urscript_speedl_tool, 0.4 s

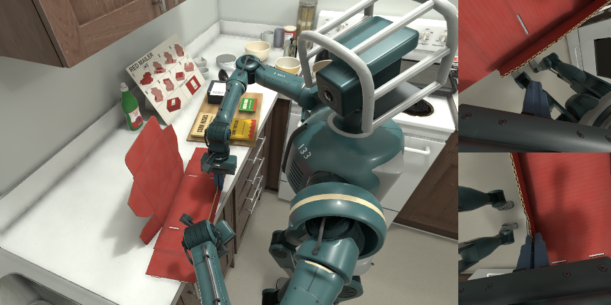R -55 734 611, -4 98 -18, -98 0 18, 2. L -43 743 400, 18 90 39, 78 -37 50, 0. Base. Camera 788, -2 69 73, 100 3 0

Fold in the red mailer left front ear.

speedl(in_tool([0.000, 0.000, 0.000, 0.00, 0.00, 0.00]), a=5) # right
rq_move(255) # right
speedl(in_tool([0.143, -0.116, 0.005, 0.17, 0.14, 0.65]), a=5) # left
rq_move(255) # left
set_base([0.000, 0.000, 0.000])
